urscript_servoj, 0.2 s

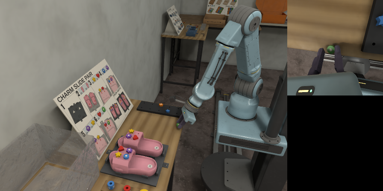R joints -60 24 -14 139 -135 13 -22, 366 276 25, 45 15 -88, 30 -95 0, 28. Torso joints 403. Base. Camera 272 1150 673, 26 -82 -50, -95 -30 0
servoj([-1.0534, 0.4215, -0.2457, 2.4289, -2.3514, 0.2281, -0.3824])
rq_move(155)
set_torso([0.403])
set_base([0.000, 0.000, 0.0000])

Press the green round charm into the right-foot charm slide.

servoj([-1.0645, 0.4231, -0.2563, 2.4275, -2.3366, 0.2255, -0.3848])
rq_move(254)
